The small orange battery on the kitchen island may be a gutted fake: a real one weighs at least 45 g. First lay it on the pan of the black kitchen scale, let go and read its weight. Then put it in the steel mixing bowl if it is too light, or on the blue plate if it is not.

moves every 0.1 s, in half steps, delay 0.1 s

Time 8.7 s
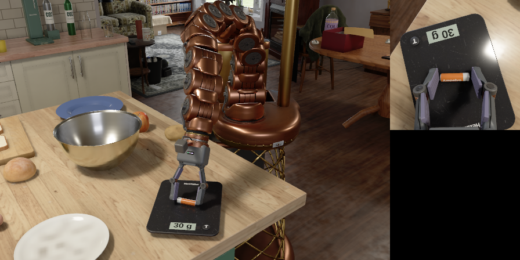C525 R494637446482584449406500533060e504551529

hold
hold
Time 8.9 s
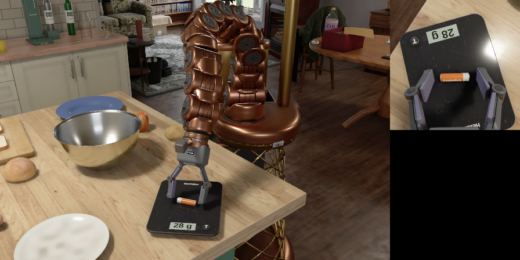C525 R494637446482584449406500533072e504551529

R501494499
R501480499
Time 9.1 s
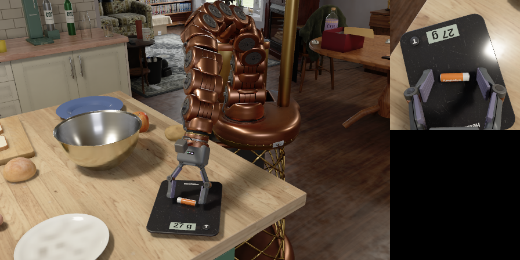C525 R494637446482584449406500533072e504551529

R500470500
R499470501
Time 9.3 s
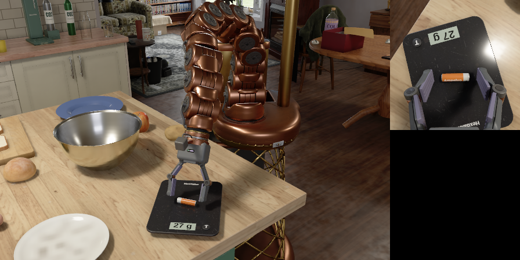C525 R494634446482584449406500533072e504550530

R501480501
R501492501
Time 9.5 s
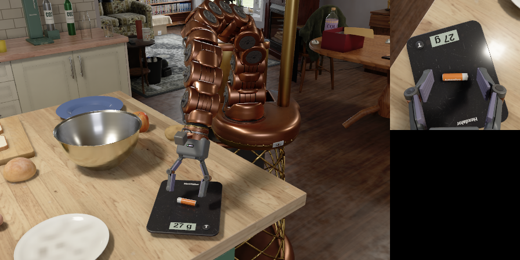C525 R494631446482584449406500533072e504548531

hold
hold
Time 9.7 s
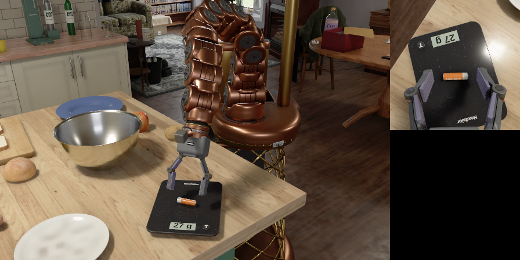C525 R494631446482584449406500533072e504548531

R499514499503502500500
R499528499
